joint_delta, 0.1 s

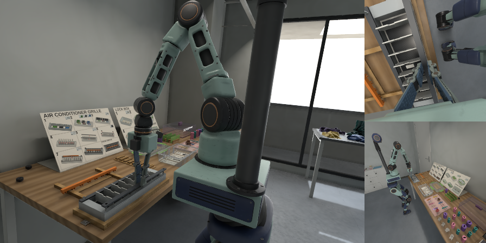R joints 32 27 40 144 -51 22 -37, 314 25 846, 0 0 -100, -100 0 0, 15. Torso joints 358. Base. Camera -138 610 1211, 44 -88 -17, -88 -46 8

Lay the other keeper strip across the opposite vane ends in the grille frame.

R486505484502484491515485 B500500500
